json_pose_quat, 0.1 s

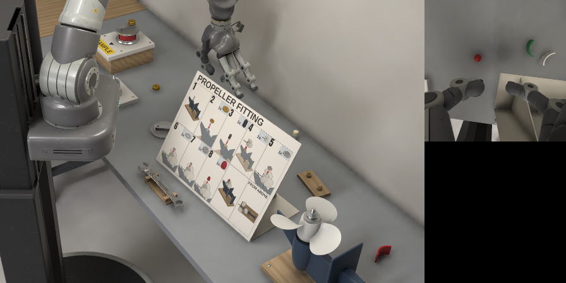R 445 352 188, 0 -1 -100, 68 -73 0, 33, tips 0 -29 158, 30 124 157, 0 27 160, -30 123 159. Base. Camera 318 -1370 1308, 6 78 -62, 100 -3 5
{"arm": {"position": [0.445, 0.352, 0.188], "rotation": [0.004, 0.931, 0.364, -0.003], "gripper": 0.033, "thumb": [0.000, -0.029, 0.158], "index": [0.030, 0.124, 0.157], "middle": [0.000, 0.027, 0.160], "ring": [-0.030, 0.123, 0.159]}, "base": [0.000, 0.000, 0.000]}

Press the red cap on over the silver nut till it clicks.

{"arm": {"position": [0.419, 0.375, 0.155], "rotation": [0.001, 0.912, 0.410, 0.000], "index": [0.030, 0.124, 0.158], "ring": [-0.030, 0.125, 0.157]}}
